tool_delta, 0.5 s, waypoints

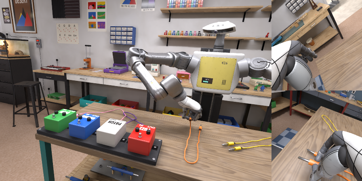R 298 337 723, 10 95 28, 94 0 -33, 0, tips 18 39 122, 19 61 124, 7 48 68, -11 46 60. L 769 95 507, 0 100 0, 32 0 95, 104, tips 9 10 133, 25 -112 135, 6 -113 135, -11 -113 131. Base. Camera 382, 1 26 96, 100 -5 0

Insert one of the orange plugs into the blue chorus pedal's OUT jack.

R488436471521499449500t503528485i506475483m500500500r500500500 L500500500500500500500 B500500500
